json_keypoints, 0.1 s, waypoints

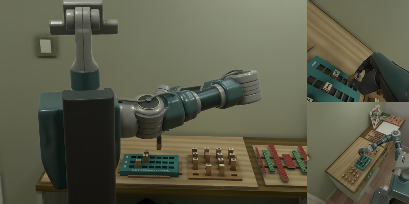R 511 -289 106, 1 0 -100, 97 -23 1, 5, tips 15 31 124, 16 59 125, 7 45 63, -10 42 56, -22 42 51. Base. Camera -1240 45 830, 94 -17 -31, -17 -98 0
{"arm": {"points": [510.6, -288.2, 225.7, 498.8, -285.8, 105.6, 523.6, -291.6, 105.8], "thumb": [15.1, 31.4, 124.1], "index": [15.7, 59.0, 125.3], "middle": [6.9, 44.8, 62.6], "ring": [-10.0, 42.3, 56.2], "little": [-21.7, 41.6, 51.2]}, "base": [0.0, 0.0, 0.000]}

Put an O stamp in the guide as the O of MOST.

{"arm": {"points": [508.7, -288.2, 211.0, 500.2, -286.5, 90.9, 519.6, -291.2, 91.2], "thumb": [16.6, 46.3, 119.2], "index": [17.7, 44.8, 120.3], "middle": [6.9, 44.7, 62.5], "ring": [-9.6, 41.2, 57.4], "little": [-21.1, 40.8, 51.9]}, "base": [0.1, 0.0, -0.001]}
